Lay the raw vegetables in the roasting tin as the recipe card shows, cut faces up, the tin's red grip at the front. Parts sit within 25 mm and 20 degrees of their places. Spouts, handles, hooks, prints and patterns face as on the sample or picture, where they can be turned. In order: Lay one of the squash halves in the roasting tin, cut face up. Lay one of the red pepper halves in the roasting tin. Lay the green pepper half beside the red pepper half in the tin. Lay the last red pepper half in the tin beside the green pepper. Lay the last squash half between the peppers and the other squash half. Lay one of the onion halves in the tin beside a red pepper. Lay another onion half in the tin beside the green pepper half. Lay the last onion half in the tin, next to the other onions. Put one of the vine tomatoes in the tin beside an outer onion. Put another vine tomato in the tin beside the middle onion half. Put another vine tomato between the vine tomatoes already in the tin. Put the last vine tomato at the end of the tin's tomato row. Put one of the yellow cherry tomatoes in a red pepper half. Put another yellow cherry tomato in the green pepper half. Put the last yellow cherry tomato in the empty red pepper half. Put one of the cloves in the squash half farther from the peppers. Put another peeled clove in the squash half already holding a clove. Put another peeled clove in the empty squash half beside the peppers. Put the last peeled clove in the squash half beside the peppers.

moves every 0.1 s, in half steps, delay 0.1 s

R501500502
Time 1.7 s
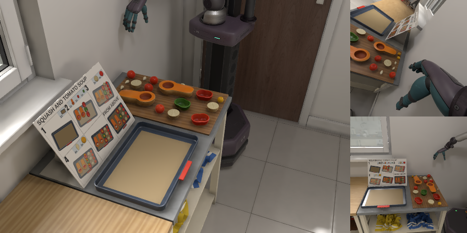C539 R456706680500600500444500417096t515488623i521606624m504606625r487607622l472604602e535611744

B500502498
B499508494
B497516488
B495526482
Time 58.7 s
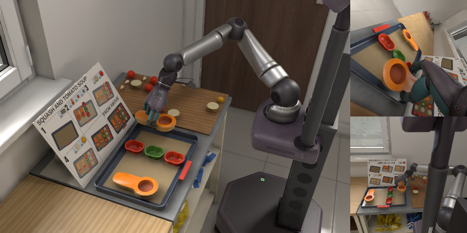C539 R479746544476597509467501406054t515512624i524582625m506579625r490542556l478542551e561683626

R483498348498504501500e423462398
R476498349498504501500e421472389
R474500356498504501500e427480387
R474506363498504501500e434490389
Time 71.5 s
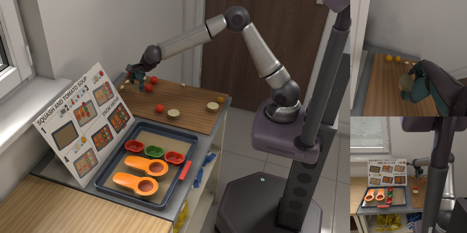C539 R457746606500600500438500579031t515515624i515577625m506544567r490541560l478540554e558658594

R522498354e491488445
R521498356e488494448
R521500356e483500449
R521500353e482502444
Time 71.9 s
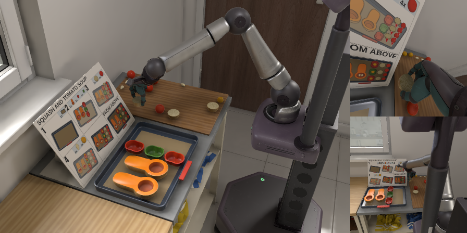C539 R461746578500600500438500579031t515515624i515577625m506544567r490541559l478540554e556655582

R521500356e478506443
R520506364e475510445
R517512379e473516449
R514522410
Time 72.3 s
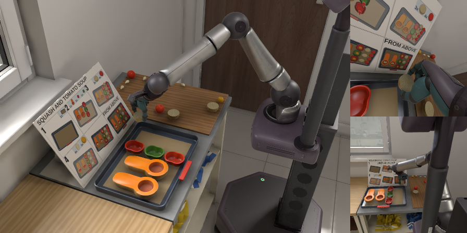C539 R463747556500600500438500579031t515515624i515577625m506544567r490541559l478540554e553656574

R510524443
R507518474
hold
hold
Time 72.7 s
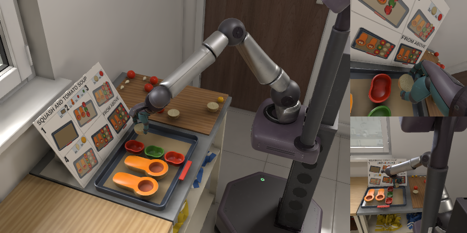C539 R465751543500600500438500579031t515515624i515577625m506544567r490541559l478540554e549659568

R503498500
hold
R503500500
R501514502
R501530502
R501544502
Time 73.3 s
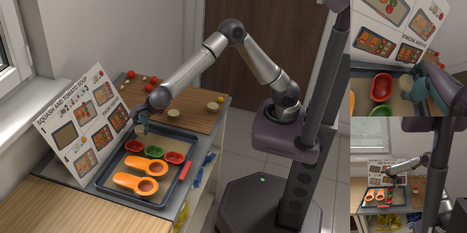C539 R465752543500600500438500579031t515515624i515577625m506544567r490541559l478540554e549659568

R501548502
R503542500
R503532500
R504520502
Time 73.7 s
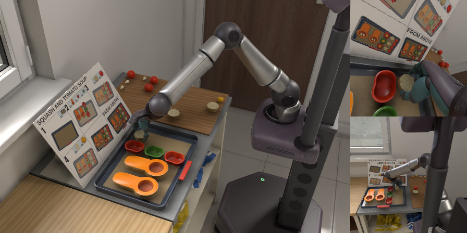C539 R465759543500600500438500579031t515515624i515577625m506544567r490541559l478540554e546662567

hold
hold
hold
hold
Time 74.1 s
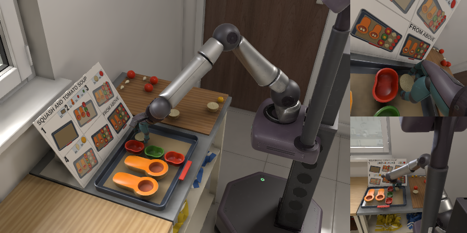C539 R465762543500600500438500579031t515515624i515577625m506544567r490541559l478540554e545663567

hold
hold
R501496502
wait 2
R503498503t500503500i500497500
Rt500499500i500499500
Rt500498500i500502500
Rt500497500i500503500
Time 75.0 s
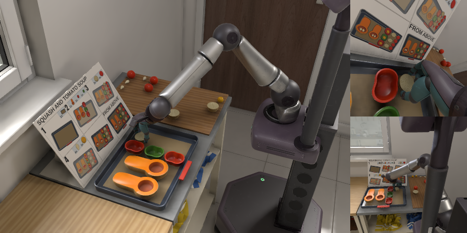C539 R465762543500600500438500579031t515514624i515577626m506544567r490541559l478540554e545663567

Ri500503500
hold
Rt501500500i500502500m500499503r500500502l500500502
Rt500501500m500499505r500499504l501499503
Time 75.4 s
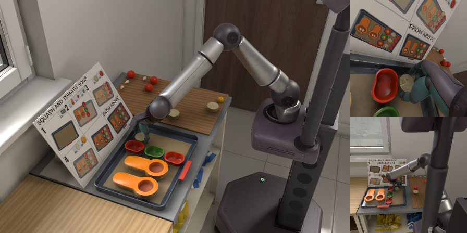C539 R465762543500600500438500579036t515512624i515580626m506544567r490541560l478540554e545662567

R503492500m500500505r500499504l501498503
R503478500m500500504r500500504l501499503
R508458506500504500500m500500503r500500502l500500502
R515436518500514500500r500500502e526474512
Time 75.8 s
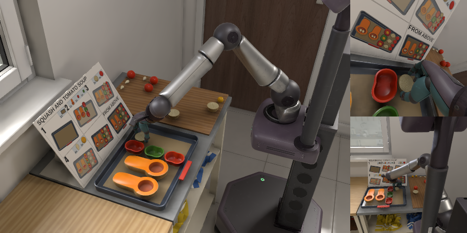C539 R465759543500600500438500579035t515513624i515581626m506544573r490540565l479539558e547661567

R535430539500528500500l500500501e537466516
R556436565500542500500e545460520
R576454582500552500500e551458520
R586472598500556500500e552462522
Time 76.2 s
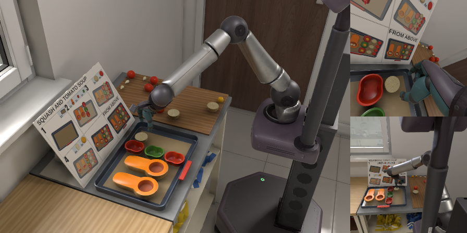C539 R471749550500600500453500588035t515513624i515581626m506544574r490540566l479539559e552656569

R589488601500558500500e549466522
R591496604500558500500e546472521
R589502598500556500500e541476521
R581504589502550499500
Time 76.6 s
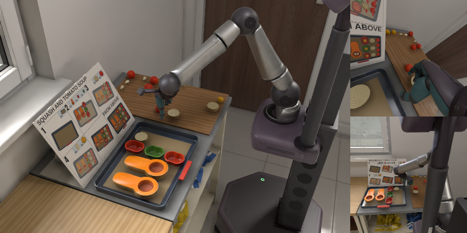C539 R488747570499600500489500599035t515513624i515581626m506544574r490540566l479539559e563649574

R564508571500542497500
R546508553500530497500
R530508533499520498500
R516504516
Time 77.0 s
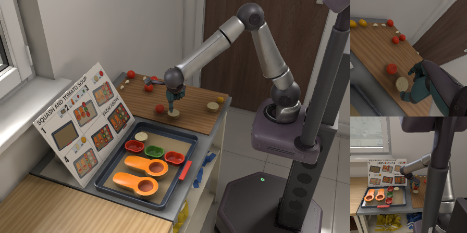C539 R497749580500600500510500600035t515513624i515581626m506544574r490540566l479539559e566647576

R508502506
hold
hold
hold
R503514500t500495500i500504500
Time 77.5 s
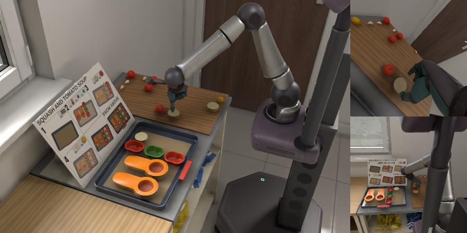C539 R498749580500600499511501599035t515513624i515581626m506544574r490540566l479539559e566647576

R503528500
R503544500i500504500
R503550500
R503546500
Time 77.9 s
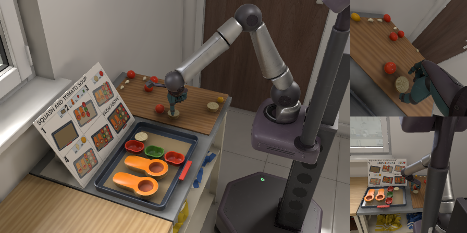C539 R498756580500600500511500599042t515508624i515586626m506544574r490540566l479539559e563649576

R503536500501500502500
R503520500
R503510500
R503502500500500500500
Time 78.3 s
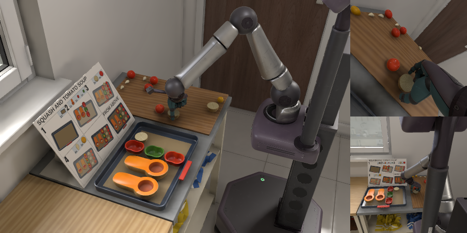C539 R498760580500600500511500599042t515508624i515586626m506544574r490540566l479539559e560651576

hold
hold
Rt500506500i500496500
hold
Rt500506500
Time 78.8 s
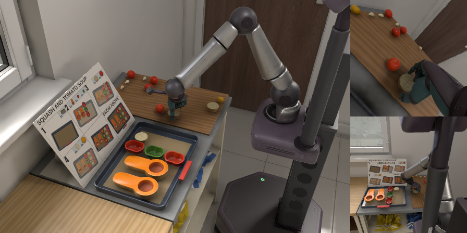C539 R498761580500600500511500599039t515510624i515584626m506544574r490540566l479539559e560651576

Rt500504500i500496500
Rt500503500i500496500
Rt500503500i500495500
Rt500504500i500498500
Rt500502500i500497500
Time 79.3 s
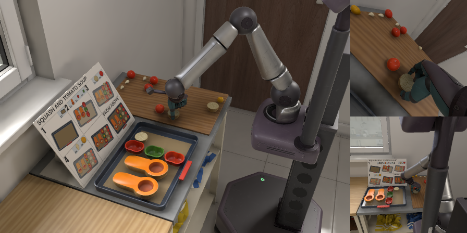C539 R498761580500600500511500599031t514515624i515579626m506544574r490540566l479539559e560651576

R501496502t501505499i501494499m500500497r500501498l500501498
R501482502t501504500r500500497l501500497
R500464497500498500500t501506499i501493499m500500497
R495438475500484500500m500500497r500500497l500500498e532478497
R487426446500468500500m500500497r500500497l500501498e536476491
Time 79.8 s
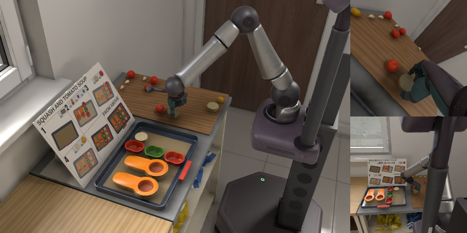C539 R498757580500600500511500599030t515516624i515578625m506544571r491540563l479539557e561650576

R476432408500450500500t500506500m500500497e527480483
R467454379500440500500
R460476361500434500500m500501498r499501499l500501499
R459492357500434500500
